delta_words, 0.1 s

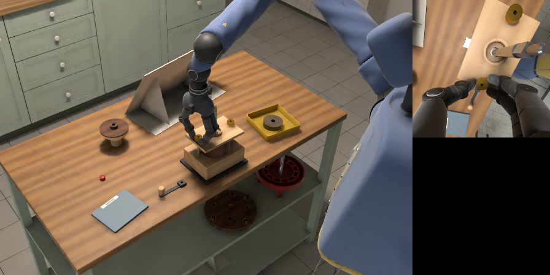R -13 1101 1318, 0 100 0, 85 0 -53, 24, tips 0 -24 176, 15 22 177, -15 22 178. Camera 2122, 1 64 76, 100 -1 0

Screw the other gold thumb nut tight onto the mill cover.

R near 1 ccw 25 close 6t500504499i500497500m500497500
